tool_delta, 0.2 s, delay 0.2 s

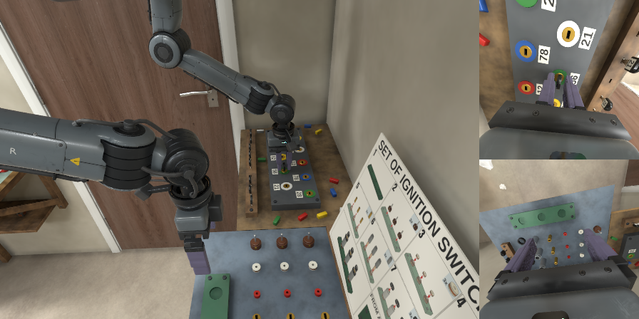R -113 467 369, 0 100 0, 2 0 100, 94. L 85 627 797, 0 100 0, -100 0 2, 21. Base. Camera 652, -6 59 80, 99 10 0

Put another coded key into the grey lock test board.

R500500500 L500501473 B500500500
